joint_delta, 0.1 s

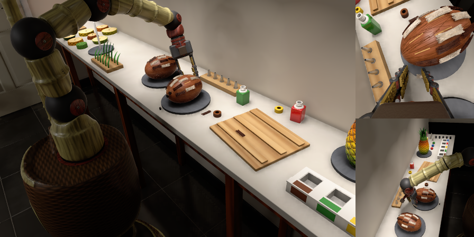R joints -27 -7 76 50 -22 69 141, 568 168 896, 7 -36 -93, -96 22 -15, 40. Torso joints 126. Base. Camera 40 -921 1510, 31 77 -55, 89 -44 -11

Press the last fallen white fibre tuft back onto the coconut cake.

R500493497505504497472479 B500500500
